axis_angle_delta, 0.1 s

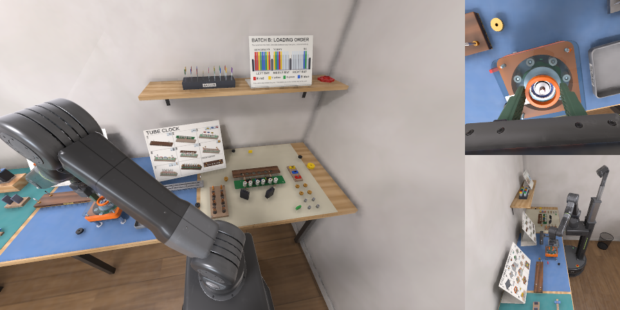R 383 499 121, 0 0 -100, -16 -99 0, 53. Base. Head -9 41. Camera -86 -9 723, 74 -11 -66, -15 -99 0

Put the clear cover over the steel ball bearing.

position: 0.0 0.0 -0.2; gripper: 4.3
base: 0.0 0.0 0.0
